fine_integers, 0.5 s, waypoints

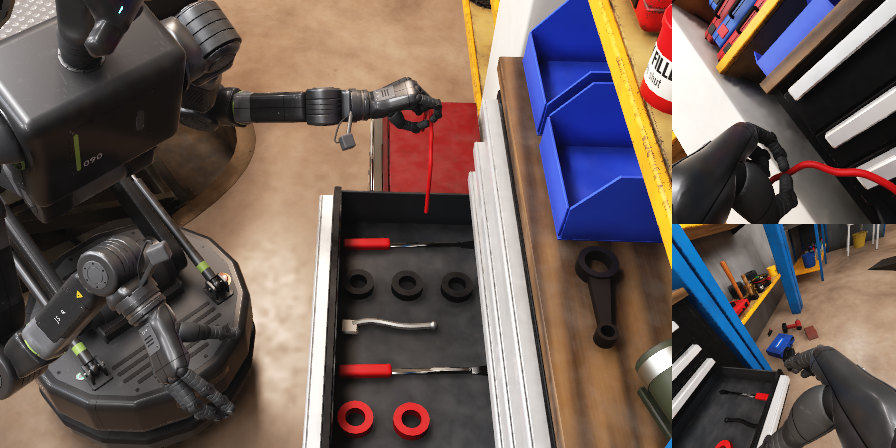R 557 -98 755, 51 61 -60, 71 -70 -10, 96, tips 15 -12 123, 21 106 124, 4 106 125, -13 107 122, -28 104 102. L 358 560 704, 45 62 -64, -39 -51 -77, 0, tips 19 -36 107, 21 -53 109, 6 -45 63, -10 -43 56, -22 -42 51. Camera 1092 -391 1740, -48 45 -75, 68 73 0
55692,-9754,75541,-23135,-9027,-10815,9600,1492,-1201,12307,2112,10563,12425,394,10631,12533,-1256,10666,12163,-2815,10434,10224,35777,55974,70450,-21707,7229,-3139,0,1861,-3563,10677,2104,-5295,10883,636,-4513,6263,-997,-4293,5599,-2170,-4156,5101

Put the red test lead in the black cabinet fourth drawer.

55700,-9750,75536,-23130,-9038,-10830,9600,1492,-1200,12307,2112,10562,12425,393,10631,12533,-1256,10666,12164,-2816,10434,10224,46476,39230,69440,-22019,7277,-2926,0,1857,-4261,10329,2063,-4662,10498,639,-4435,6277,-1009,-4320,5578,-2128,-4140,5148
